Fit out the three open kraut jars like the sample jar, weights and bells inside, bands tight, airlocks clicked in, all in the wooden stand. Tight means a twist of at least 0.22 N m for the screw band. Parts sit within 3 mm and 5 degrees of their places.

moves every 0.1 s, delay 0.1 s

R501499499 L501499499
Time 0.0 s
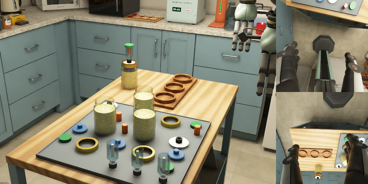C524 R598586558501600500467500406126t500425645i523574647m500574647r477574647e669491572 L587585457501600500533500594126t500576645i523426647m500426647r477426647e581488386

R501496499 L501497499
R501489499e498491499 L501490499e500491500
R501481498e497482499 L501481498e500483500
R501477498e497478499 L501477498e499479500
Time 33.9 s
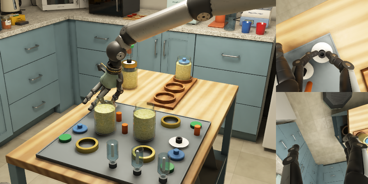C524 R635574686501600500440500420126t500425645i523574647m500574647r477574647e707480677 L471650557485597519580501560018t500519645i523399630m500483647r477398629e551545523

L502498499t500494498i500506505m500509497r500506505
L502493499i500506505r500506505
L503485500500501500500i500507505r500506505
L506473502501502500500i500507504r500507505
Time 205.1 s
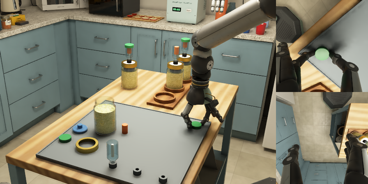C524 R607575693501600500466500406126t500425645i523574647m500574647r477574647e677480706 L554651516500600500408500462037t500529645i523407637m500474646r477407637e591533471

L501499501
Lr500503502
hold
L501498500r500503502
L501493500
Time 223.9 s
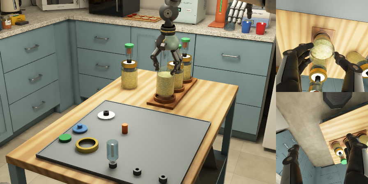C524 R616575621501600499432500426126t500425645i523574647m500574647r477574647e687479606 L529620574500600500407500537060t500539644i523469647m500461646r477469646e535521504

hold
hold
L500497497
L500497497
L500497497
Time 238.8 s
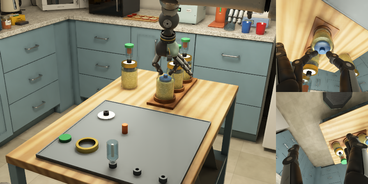C524 R616575621501600499432500426126t500425645i523574647m500574647r477574647e687480606 L529623574502597523400501506021t500520645i523400631m500481647r477401632e522527487

L501490499m500498500
L497485496t500503500i500499499m500496500
L490483491500499500500t500506500m500494500r500498498
L480486484499498500500i500498498
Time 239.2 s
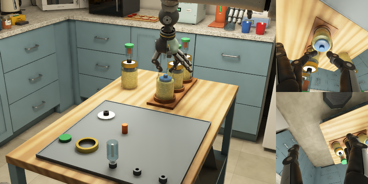C524 R616575621501600499432500426126t500425645i523574647m500574647r477574647e687480606 L528618573502597523400500506026t500522645i523400631m500479647r477399630e522526486

L470490477499498500500
L462494472499497500500
L457496469498497500500e493493481
L455499468498497500500
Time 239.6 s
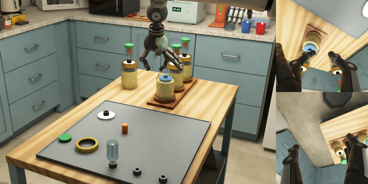C524 R616575621500600499432500426126t500425645i523574647m500574647r477574647e687480606 L514615563501598522400500502034t500527645i523398629m500475647r477398629e519523478

L455501469498497500500
L456506469498497500500
L456509470498496500500
L457514472498496500500
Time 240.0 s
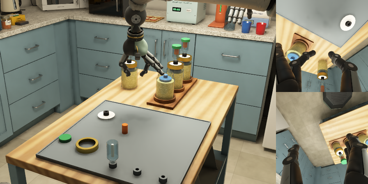C524 R616575621501600499432500426126t500425645i523574647m500574647r477574647e687480606 L494617550500598519400501498034t500527645i523398629m500475647r477398629e516522470

L459520474498497500500
L461526475498497501500
L465532478498497501500
L472536483498497500500
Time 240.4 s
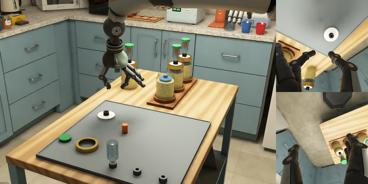C524 R616575621501600500432500426126t500425645i523574647m500574647r477574647e687480606 L476627539500599515400501493034t500527645i523398629m500475647r477398629e515527469

L483535489499497500500
L491530493499498501500
L497522496
L501511499500499501500
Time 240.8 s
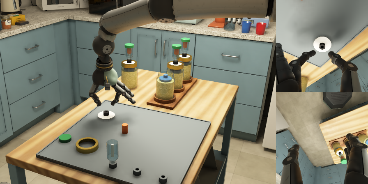C524 R616575621501600499432500426126t500425645i523574647m500574647r477574647e687480606 L469641535499599513401501490034t500527645i523398629m500475647r477398629e518537476

L502504498
hold
L501499499
hold
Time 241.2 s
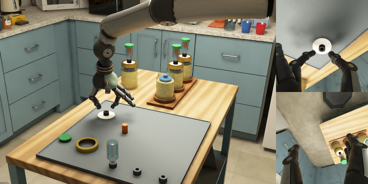C524 R616575621501600499432500426126t500425645i523574647m500574647r477574647e687480606 L469643535499599513401500489034t500527645i523398629m500475647r477398629e519539477

hold
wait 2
L503499498
hold
hold
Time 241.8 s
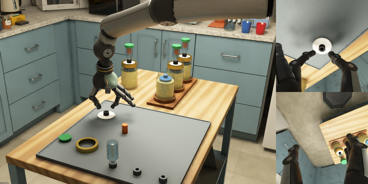C524 R616575621501600499432500426126t500425645i523574647m500574647r477574647e687480606 L469643535499599513401500489034t500527645i523398629m500475647r477398629e519539477

hold
L501501499
L501503499
L502507499
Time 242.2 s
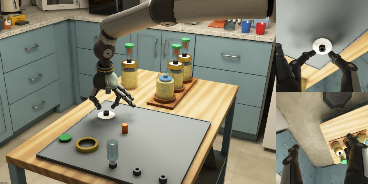C524 R616575621501600499432500426126t500425645i523574647m500574647r477574647e687480606 L469644535499599513401500489034t500527645i523398629m500475647r477398629e519540477

L502509498t500498500m500502500
L502510498t500495500m500505500
L501508499t500495500m500505500
L501505499t500495500m500505500
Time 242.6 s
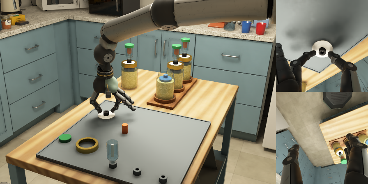C524 R616575621501600499432500426126t500425645i523574647m500574647r477574647e687480606 L469648535499599513401500489029t500524645i523398629m500477647r477398629e520542478

L501502498t500495500m500505500
L502501498t500495500m500505500
Lt500495500m500505500
Lt500499499m500502499
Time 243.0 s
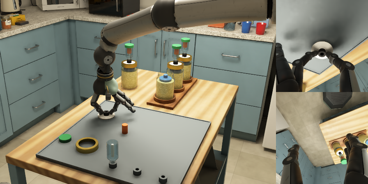C524 R616575621501600499432500426126t500425645i523574647m500574647r477574647e687480606 L469649535499599513401500489019t500519645i523398629m500482647r477398629e520544479

Lt500496498i500502502m500507497r500502502
Lt500495498i500506505m500509497r500505504
Lr500506505
L501498498i500506505r500506505
L501492498i500506505m500508497r500506505
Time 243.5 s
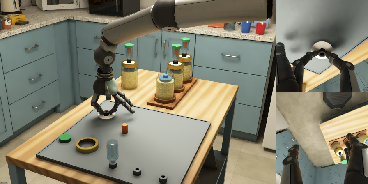C524 R616575621501600499432500426126t500425645i523574647m500574647r477574647e687480606 L469650535499599513401500489018t500519645i523402633m500483647r477402633e520544479

L502485499i500507505r500507505
L504474500500501500500i500504503r500507504
L508465503i500502501r500507504
L515458508t500494498i500502501r500507504e495471493
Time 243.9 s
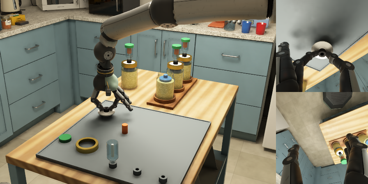C524 R616575621501600499432500426126t500425645i523574647m500574647r477574647e687480606 L470644535499599513401500489018t500519645i523409639m500484646r477410639e519539476

L523454513
L529458517i500504502r500504502
L534464521
L539469524500501499500i500504502
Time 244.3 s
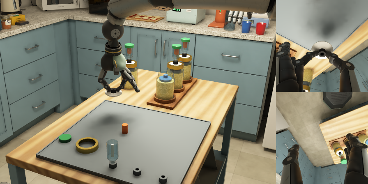C524 R616575621501600499432500426126t500425645i523574647m500574647r477574647e687479606 L478626541498599513401500490018t500519645i523412640m500484646r477416642e516527472

L541474526i500504502
L543481527
L545485528
L547491528500501500500
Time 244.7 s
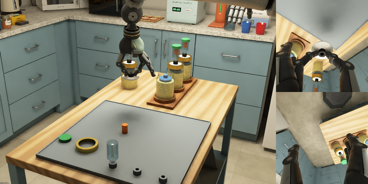C524 R616575621501600499432500426126t500425645i523574647m500574647r477574647e687479606 L495614553499599513400500490018t500519645i523416642m500484646r477418643e517521475

L546495528e511498526
L546499528e513498528
L544501527
L539503523
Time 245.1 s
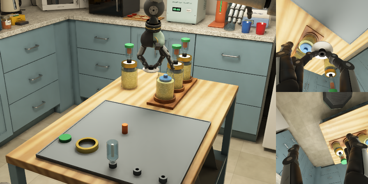C524 R616575621501600499432500426126t500425645i523574647m500574647r477574647e687480606 L515612565499599513400500491018t500519645i523417643m500484646r477418643e522520484

L531504517500501500500
L520507510
L509508504
L502505500
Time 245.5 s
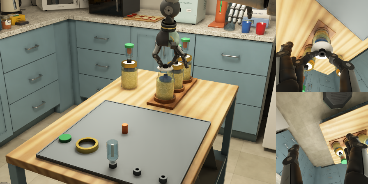C524 R616575621500600499432500426126t500425645i523574647m500574647r477574647e687480606 L529614574499599513400500492018t500519645i523417643m500484646r477418643e526522493

L501501499
hold
hold
hold
